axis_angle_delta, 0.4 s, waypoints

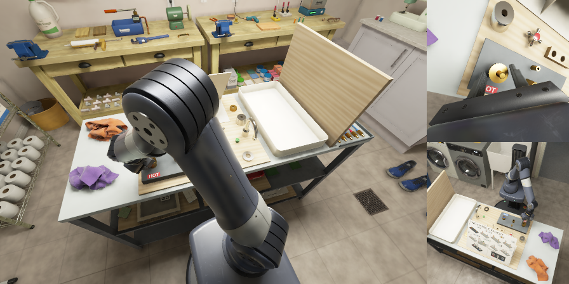R 447 264 81, 37 -11 -92, 57 -75 32, 52. Base. Head -17 52. Camera 13 132 682, 59 -18 -78, -30 -96 0

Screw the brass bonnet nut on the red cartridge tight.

position: 0.1 0.0 -0.1; rotation: -0.24 0.28 0.93 42.7
base: 0.0 0.0 0.0
